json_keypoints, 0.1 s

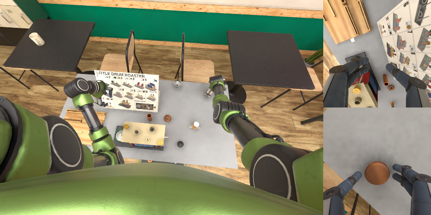R 677 -322 25, 0 0 -100, -87 50 0, 69, tips 0 -44 145, 12 43 146, -12 42 146. L 427 360 244, 0 0 -100, 91 -40 0, 38, tips 0 28 145, 12 -27 146, -12 -27 146. Base. Camera 93 6 957, 40 4 -91, 10 -100 0
{"right": {"points": [677.0, -322.5, 145.4, 715.5, -344.3, 25.3, 638.2, -300.1, 25.5], "thumb": [0.0, -43.7, 145.4], "index": [11.5, 42.8, 146.3], "middle": [-11.5, 42.1, 146.2]}, "left": {"points": [427.2, 360.1, 363.6, 454.0, 348.3, 243.6, 400.9, 371.7, 243.5], "thumb": [0.0, 28.3, 145.1], "index": [11.5, -27.1, 146.4], "middle": [-11.5, -26.5, 146.4]}, "base": [0.0, 0.0, 0.000]}

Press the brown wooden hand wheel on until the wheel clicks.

{"right": {"points": [677.1, -322.6, 145.4, 711.7, -342.0, 25.3, 642.4, -302.4, 25.4], "thumb": [0.0, -38.8, 145.4], "index": [11.5, 37.8, 146.3], "middle": [-11.5, 37.1, 146.1]}, "left": {"points": [427.4, 360.0, 363.6, 454.2, 348.2, 243.6, 401.0, 371.7, 243.5], "thumb": [0.0, 28.2, 145.4], "index": [11.5, -27.2, 146.3], "middle": [-11.5, -26.6, 146.4]}, "base": [0.1, 0.1, 0.000]}
